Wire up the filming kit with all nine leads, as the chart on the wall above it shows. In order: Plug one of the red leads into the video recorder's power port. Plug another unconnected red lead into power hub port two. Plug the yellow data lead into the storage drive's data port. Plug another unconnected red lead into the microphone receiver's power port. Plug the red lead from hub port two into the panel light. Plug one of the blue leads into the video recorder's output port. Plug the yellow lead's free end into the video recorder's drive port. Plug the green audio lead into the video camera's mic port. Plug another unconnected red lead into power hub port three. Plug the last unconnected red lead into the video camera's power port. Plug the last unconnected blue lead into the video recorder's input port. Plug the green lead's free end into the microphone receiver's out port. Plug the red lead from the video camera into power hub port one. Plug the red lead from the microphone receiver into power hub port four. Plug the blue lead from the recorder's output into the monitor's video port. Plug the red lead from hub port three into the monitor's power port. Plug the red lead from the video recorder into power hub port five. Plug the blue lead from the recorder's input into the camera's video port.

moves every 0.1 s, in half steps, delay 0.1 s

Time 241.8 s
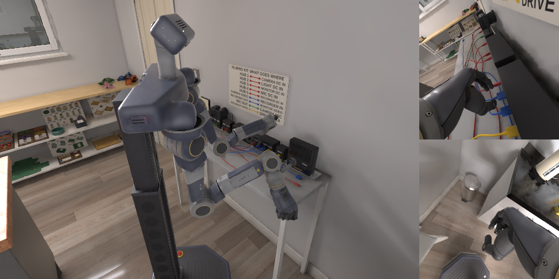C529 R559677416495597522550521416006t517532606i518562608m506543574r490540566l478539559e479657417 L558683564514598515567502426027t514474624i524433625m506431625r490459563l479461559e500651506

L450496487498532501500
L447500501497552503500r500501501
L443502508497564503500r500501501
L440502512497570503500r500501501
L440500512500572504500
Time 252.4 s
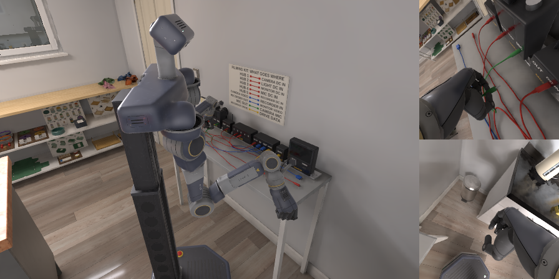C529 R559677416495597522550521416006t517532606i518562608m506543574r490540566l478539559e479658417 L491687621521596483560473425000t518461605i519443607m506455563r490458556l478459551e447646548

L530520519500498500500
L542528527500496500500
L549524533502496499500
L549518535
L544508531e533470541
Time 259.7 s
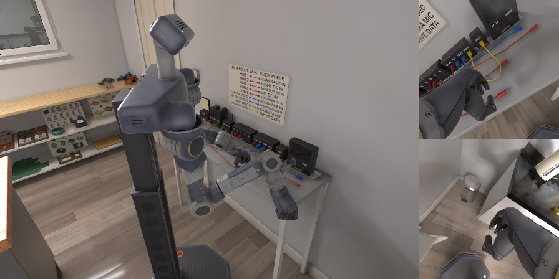C529 R559677416495597522550521416006t517532606i518562608m506543574r490540566l478539559e479658417 L533694515504600494416500445006t518468607i518438608m507457574r490460566l479461560e440646544

L506528487
L502538493
L499540496
L497536499
L497524499
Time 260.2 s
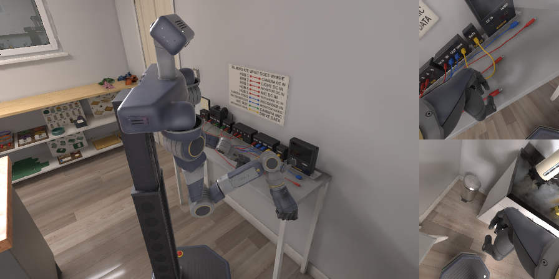C529 R559677416495597522550521416006t517532606i518562608m506543574r490540566l478539559e479658417 L535702513504600494416500445006t518468607i518438608m507457574r490460566l479461560e442647542

L497512499t500496500i500504500
Lt500495500i500505500
L498502501i500505500e505498507
Lt500502500i500501500
Lt501490494i502511494m500500499r500500499l500499499
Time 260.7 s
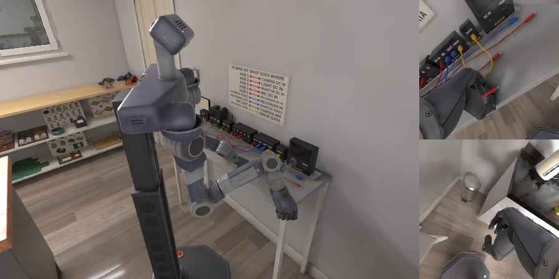C529 R559677416495597522550521416006t517532606i518562608m506543574r490540566l478539559e479658417 L535705513504600494416500445001t517465607i518441608m507457574r490460566l479461560e443647542

Lt503479485i505520485m500500497r500500497l501500497
L497500499t504472478i506525479l501500497
Lt504473480m500500497r500500497l501499497
Li506526479m500500497r500500497l501499497
Lm500500497r500500497
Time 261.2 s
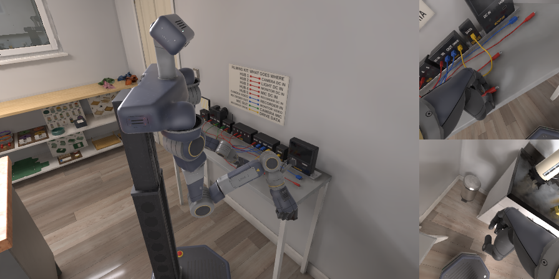C529 R559677416495597522550521416006t517532606i518562608m506543574r490540566l478539559e479658417 L535706513504600494417500445000t518462604i519443606m507457571r490460563l479461556e443647542

Lm500500497r500500497l500500498
L500498500
L498486501m500500497r500499497l500500498
L496470506
L489448528500494500500
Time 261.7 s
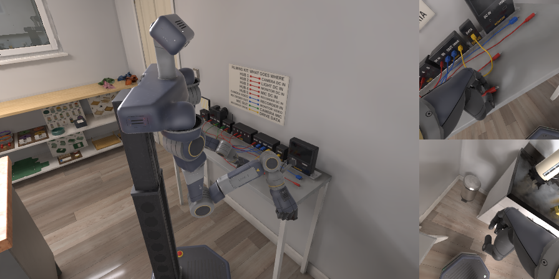C529 R559677416495597522550521416006t517532606i518562608m506543574r490540566l478539559e479658417 L535704513504600494416500445000t518461604i519442607m507457566r491459558l479460553e442647543

L481430552499486503500m500499498r499499499l500499499
L471430581497468503500e467482504
L465444605496450506500e466488489
L461468617492438507500i507527478m500499499r500499499l500499499e472500470
L459488618490430508500e484514457
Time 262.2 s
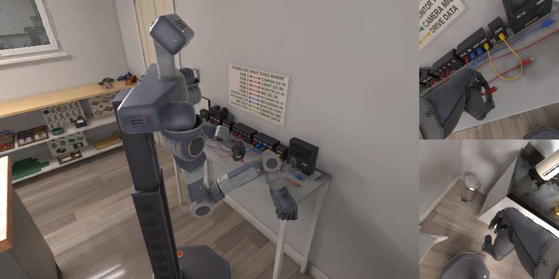C529 R559677416495597522550521416006t517532606i518562608m506543574r490540566l478539559e479657417 L528688534503600492436495423000t518461604i519442607m507456563r490458557l479459551e433643541

L459496618491428505500e500524449
L461498617491428505500e520532445
L461500617491430504500e542538446
L463498612490434502500e563542445
L466500598492440501500e575540450
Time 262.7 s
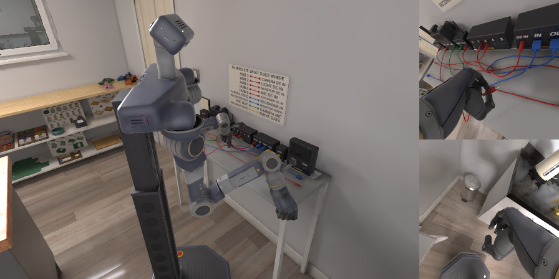C529 R559677416495597522550521416006t517532606i518562608m506543574r490540566l478539559e479658417 L518687563506599485492485401000t518461604i519442607m507455563r490458556l478458551e437650529

L469502582494448500500e557520493
L469502578494452500500e520494554
L471500588493448498500e503476588
L470498597494444496500e510472584
L478496572496456495500
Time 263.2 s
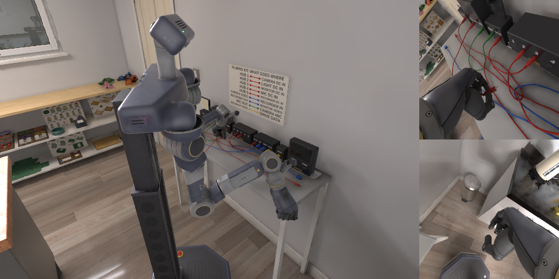C529 R559677416495597522550521416006t517532606i518562608m506543574r490540566l478539559e479658417 L510687588515597481542477412000t518461604i519442607m507455563r490458556l478458551e448652534

L488496541499474496500t505475482i507527477
L493496515499488498500
hold
hold
hold
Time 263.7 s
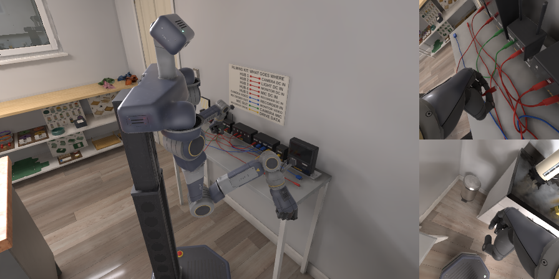C529 R559677416495597522550521416006t517532606i518562608m506543574r490540566l478539559e479657417 L507687599522596483561473425000t518461604i519442607m507455563r490458556l478458551e450649543

L506500504
L517500511
L531498520501498502500
L543498529501496502500
L551498534500496500500
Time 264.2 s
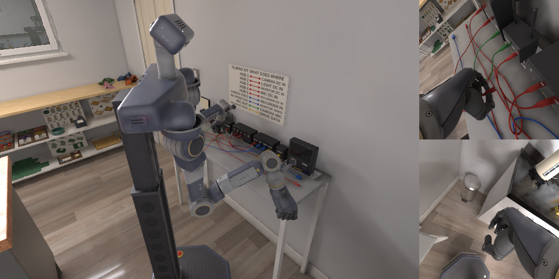C529 R559677416495597522550521416006t517532606i518562608m506543574r490540566l478539559e479657417 L511687602521596483561473425000t518461604i519442607m507455563r490458556l478458551e452647547

L552498536500496500500
L545504530
L536510523500498500500
L520522514e515482524
L507530506502498499500e505490513
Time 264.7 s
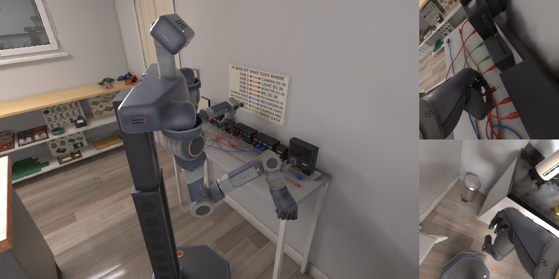C529 R559677416495597522550521416006t517532606i518562608m506543574r490540566l478539559e479658417 L524689611521596483564473427000t518461604i519442607m507455563r490458556l478458551e463641559

L501526502
L501516497
L503508501
L506500504
L508496505
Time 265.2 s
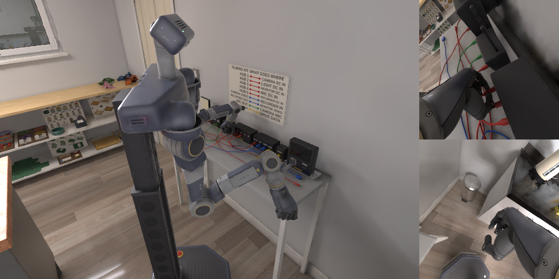C529 R559677416495597522550521416006t517532606i518562608m506543574r490540566l478539559e479658417 L525695612521596484564474428000t518461604i519442607m507455563r490458556l478458551e464639561

L508498505501496497500
L511498507503494497500
L514498510503492497500
L517498511503494497500
L519496512503496497500t506476484i507527476
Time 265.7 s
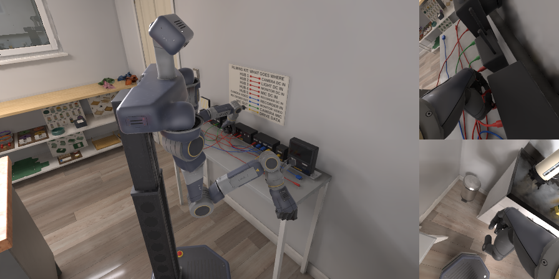C529 R559677416495597522550521416006t517532606i518562608m506543574r490540566l478539559e479658417 L527695614523596486567474431000t516461604i518442607m507455563r490458556l478458551e466638562

L518496515
L518496513t507475480i507527478
L515498507
hold
hold
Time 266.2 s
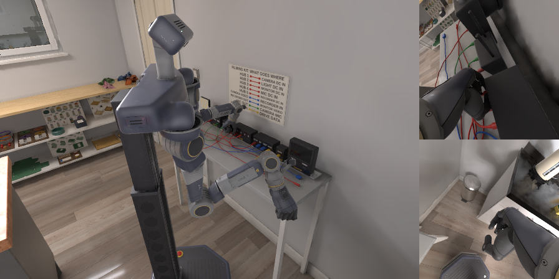C529 R559677416495597522550521416006t517532606i518562608m506543574r490540566l478539559e479658417 L529695615524596487569474432000t513461604i518442607m507455563r490458556l478458551e468638563

L505498502
L500500500
L495500498
L490500495t506480486i505522485
L490502495t502493496i502509496
Lt499500500i500499500
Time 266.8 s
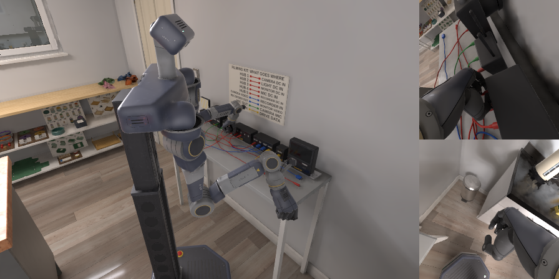C529 R559677416495597522550521416006t517532606i518562608m506543574r490540566l478539559e479658417 L528695615525596488568474431000t515461604i519442607m507455563r490458556l478458551e466639562

Lt499501500i499498500
Lt499502500i499497500
Li499498500
Li500498500
L497498499t500501500i500499500
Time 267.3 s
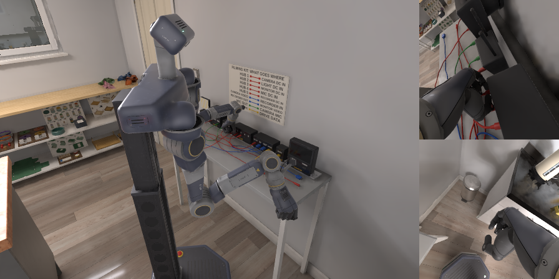C529 R559677416495597522550521416006t517532606i518562608m506543574r490540566l478539559e479658417 L527695615525596487568474431003t514465604i518439607m507455563r490458556l478458551e466639561

Lt500501499
L495490498i500501500
L490480495
L475460486t500501501m500501502r500501502l500501501
L460442474t502502502i500499500m500501506r500501504l500501504
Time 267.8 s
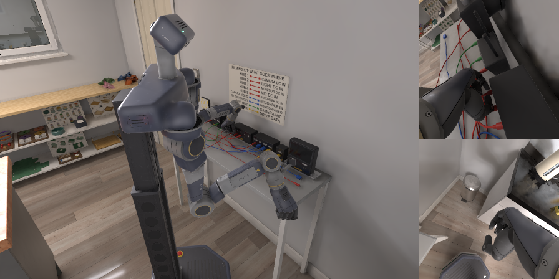C529 R559677416495597522550521416006t517532606i518562608m506543574r490540566l478539559e479658417 L526693615525596487568474432004t514466604i518439607m507455563r490458556l478458551e465639561

L448426464t503502502l501502506
L445422461m500500506r500501506
L460442472m500500506l500500503
L479470484t501500501r500501505l500500502
L493488494r500500502l500500502
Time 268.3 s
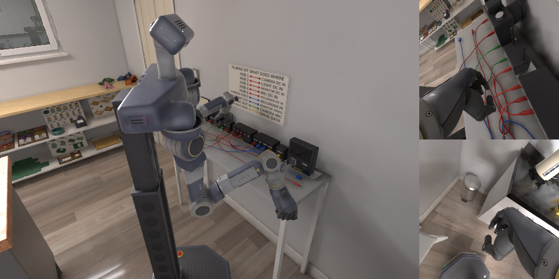C529 R559677416495597522550521416006t517532606i518562608m506543574r490540566l478539559e479658417 L515676607525596488568474431006t517468606i518438607m507456571r490459563l479460557e454640558

Lr500500502
hold
Ll501500501
hold
hold
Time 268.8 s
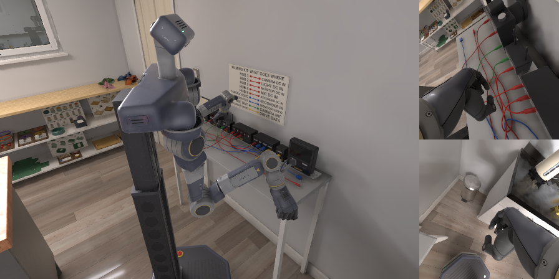C529 R559677416495597522550521416006t517532606i518562608m506543574r490540566l478539559e479658417 L514675606525596487568474431006t517468606i518438607m507456574r490460566l479460559e454640558

hold
L503500497502504499500
L512502493504512499500
L522502490505520496500
L530504484505528496500
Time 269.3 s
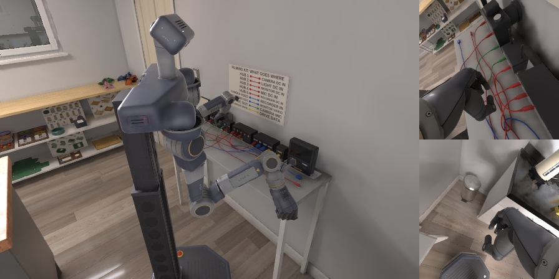C529 R559677416495597522550521416006t517532606i518562608m506543574r490540566l478539559e479658417 L516675606524596487563474427006t517468606i518438607m507456574r490460566l479460559e453640558

L540508476507536495500e495500498
L549510467508542493500e491498499
L559510457510550492500e489498498
L564510444509558490500e489498498
L569512427508564488500e487498499
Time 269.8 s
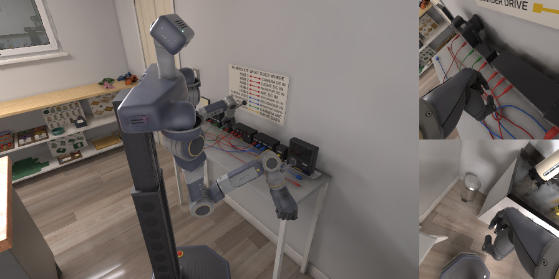C529 R559677416495597522550521416006t517532606i518562608m506543574r490540566l478539559e479657417 L530678597524596485528478407006t517468606i518438607m507456574r490460566l479460559e452640557

L573512409510568486500e486500497
L573512387509574484500e485500495
L567508366507578480500e483498496
L559504343504582477500e482498496
L547498324503582473500e483498496
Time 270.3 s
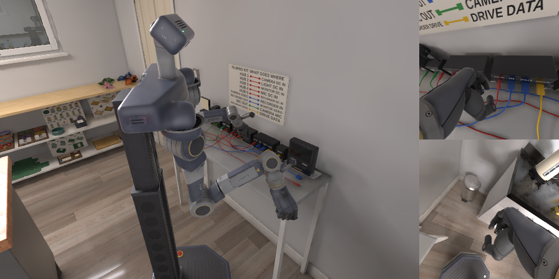C529 R559677416495597522550521416006t517532606i518562608m506543574r490540566l478539559e479658417 L550681567524594475458487410006t517468606i518438607m507456574r490460566l479460559e448640557

L530490312500580470500e483498494
L509482307497574469500e481502488
L489482312491564471500e482508481
L472490329490550480500e482516470
L461506356489532493500e482526453
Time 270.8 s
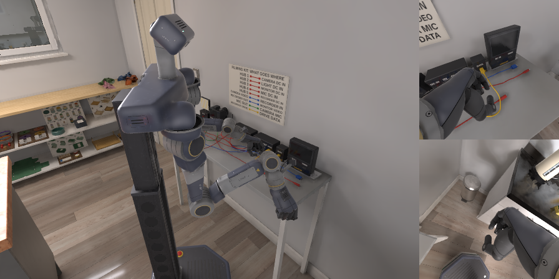C529 R559677416495597522550521416006t517532606i518562608m506543574r490540566l478539559e479658417 L553678512524586455408505460006t517468606i518438607m507456574r490460566l479460559e443642551

L460526389490512508500e487536430
L469542422496496523500e499544413
L480544452501484532500e516546406
L493534475506476534500e532542409
L504522492510472533500e545536415
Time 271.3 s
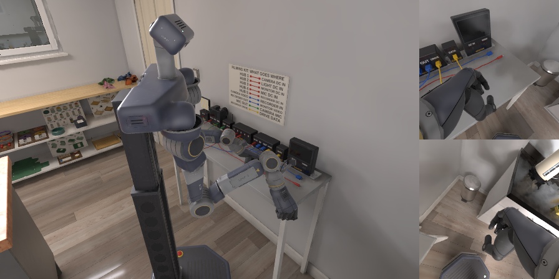C529 R559677416495597522550521416006t517532606i518562608m506543574r490540566l478539559e479658417 L546687493511588453410488458006t517468606i518438607m507456574r490460566l479460559e442651534

L510506505511470530500e553530425
L515494516514468525500e559524435
L517484523514468520500e563516446
L518478530513470518500
L515472533515472516500
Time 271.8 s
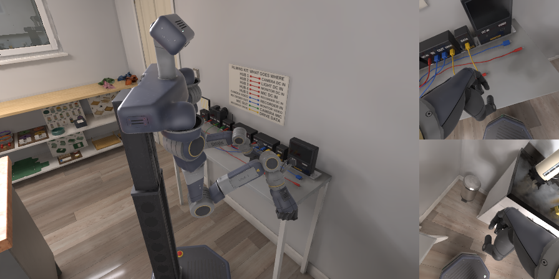C529 R559677416495597522550521416006t517532606i518562608m506543574r490540566l478539559e479658417 L550687496501593464432475432006t517468606i518438607m507456574r490460566l479460559e456658515

L513470534514474514500
L510470533512476510500e554500484
L507472529512478508500e547500493
L504474528511482507500e539498496
L503480520506486504500
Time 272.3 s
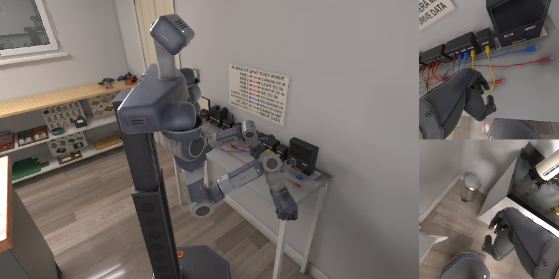C529 R559677416495597522550521416006t517532606i518562608m506543574r490540566l478539559e479658417 L553680506498597475452477415006t517468606i518438607m507456574r490460566l479460559e471659509

L501486515505490502500
L498492507
L499496503501498502500
hold
L498500501500500500500
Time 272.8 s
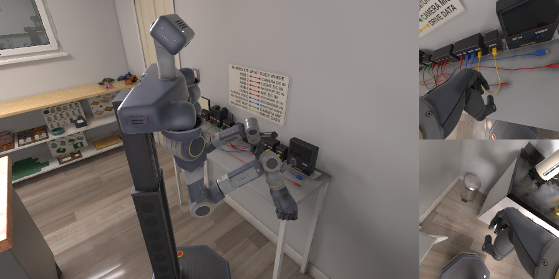C529 R559677416495597522550521416006t517532606i518562608m506543574r490540566l478539559e479658417 L554677509497598478459479411006t517468606i518438607m507456574r490460566l479460559e475658508

L497500499
B501499499
B507493495
B517484489
B527474481
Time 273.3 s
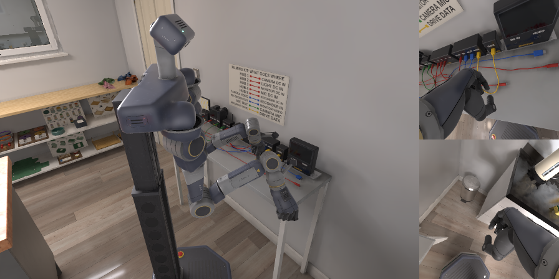C529 R560676414495598521549521416006t517532606i518562608m506543574r490540566l478539559e480658416 L555677507497597478457479412006t517468606i518438607m507456574r490460566l479460559e477658507

B535465476
B539460473
B539460472
B536464474
B530470478
